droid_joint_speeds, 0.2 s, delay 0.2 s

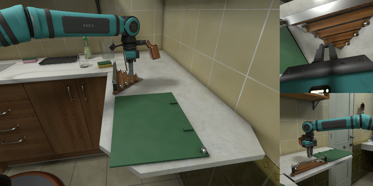R joints -7 10 85 0 84 30, 763 80 980, 0 0 -100, 40 91 0, 16. Camera 424 -580 1270, 44 75 -49, 85 -52 -3

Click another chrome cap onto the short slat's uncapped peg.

[0.00, 0.00, 0.12, 0.00, -0.12, 0.00, 1.00]
